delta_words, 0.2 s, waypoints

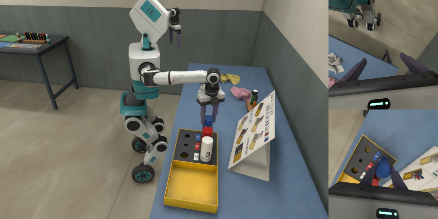R 221 718 932, 0 100 0, 96 0 29, 51. L 81 630 1903, 0 100 0, -42 0 91, 128. Base. Camera 888, -1 57 82, 100 1 0

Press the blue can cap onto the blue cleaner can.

R down 7 tipaway 0 close 3 L right 0 B500500500
